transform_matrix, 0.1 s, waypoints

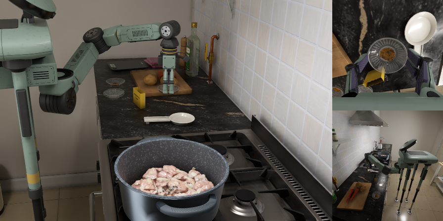R 687 20 113, 0 0 -100, -35 -94 0, 93. Base. Camera 144 -1511 693, 30 87 -39, 95 -32 2
matrix: 0.935 -0.353 0.005 0.687 -0.353 -0.935 0.000 0.020 0.004 -0.002 -1.000 0.113; gripper: 0.093
base: 0.000 0.000 0.000

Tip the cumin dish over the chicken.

matrix: 0.936 -0.352 -0.001 0.667 -0.352 -0.936 0.002 -0.046 -0.002 -0.002 -1.000 0.145; gripper: 0.089
